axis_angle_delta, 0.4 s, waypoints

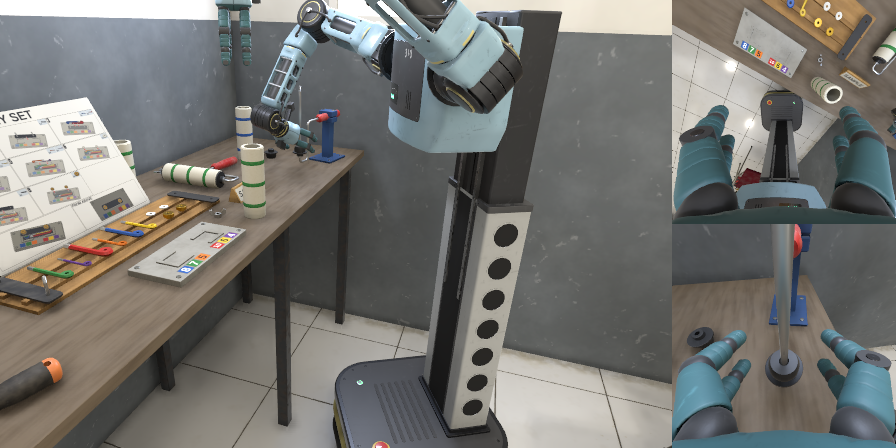R 273 -541 892, -52 -69 -50, -80 60 0, 77, tips 19 -47 131, 19 47 131, -19 47 131, -19 -47 131. L 453 -21 1194, 0 0 -100, 0 -100 0, 112, tips 19 66 131, 19 -66 131, -19 -66 131, -19 66 131. Base. Camera 439 935 1260, -18 -90 -40, -98 18 3

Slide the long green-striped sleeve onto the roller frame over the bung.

right position: 2.6 3.6 2.8; rotation: 0.79 -0.59 0.19 0.4; gripper: 8.8; thumb: 0.0 -0.5 0.0; index: 0.0 0.6 0.0; middle: 0.0 0.5 0.0; ring: 0.0 -0.5 0.0
left position: 0.0 -0.1 -0.1; rotation: -0.74 -0.67 0.10 0.1
base: 0.0 0.0 0.0
